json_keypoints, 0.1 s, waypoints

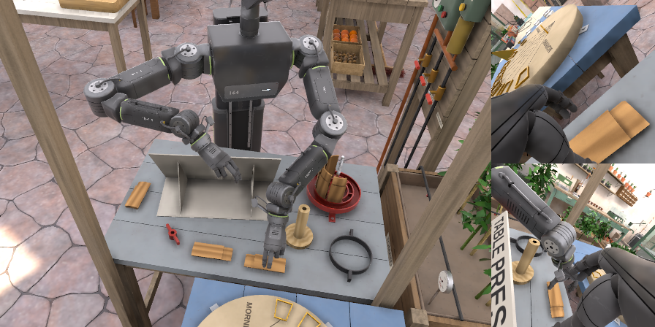R 452 -142 1016, 6 28 -96, 81 55 22, 69, tips 13 -1 105, 20 81 106, 5 80 105, -8 33 56, -18 32 50. L 630 -45 820, -1 0 -100, -93 36 1, 65, tips 13 0 104, 20 -78 105, 5 -78 105, -9 -34 55, -18 -33 50. Base. Camera 1250 -279 1837, -70 17 -69, 20 98 3
{"right": {"points": [444.8, -176.3, 1130.7, 416.1, -166.9, 1006.2, 488.1, -117.6, 1025.5], "thumb": [12.8, -1.5, 104.6], "index": [19.7, 80.6, 105.7], "middle": [5.1, 80.2, 105.3], "ring": [-8.5, 33.4, 55.6], "little": [-17.5, 32.4, 50.3]}, "left": {"points": [630.8, -45.0, 939.7, 590.3, -29.4, 820.0, 669.8, -60.0, 819.4], "thumb": [12.8, -0.2, 104.4], "index": [20.4, -78.1, 105.5], "middle": [5.4, -77.9, 105.1], "ring": [-8.5, -34.0, 55.3], "little": [-18.2, -32.6, 49.7]}, "base": [0.0, 0.0, 0.000]}

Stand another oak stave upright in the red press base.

{"right": {"points": [444.6, -174.7, 1130.9, 415.7, -165.6, 1006.4, 488.1, -115.9, 1025.6], "thumb": [12.7, -1.7, 104.6], "index": [19.7, 80.9, 105.6], "middle": [5.0, 80.9, 105.3], "ring": [-8.5, 33.5, 55.4], "little": [-17.2, 32.4, 50.5]}, "left": {"points": [629.8, -43.3, 936.8, 590.3, -27.9, 816.7, 669.8, -58.5, 816.9], "thumb": [13.0, -0.4, 104.4], "index": [20.4, -78.3, 105.5], "middle": [5.4, -78.1, 105.1], "ring": [-8.6, -33.7, 55.0], "little": [-18.0, -32.6, 49.8]}, "base": [0.6, 0.0, 0.000]}
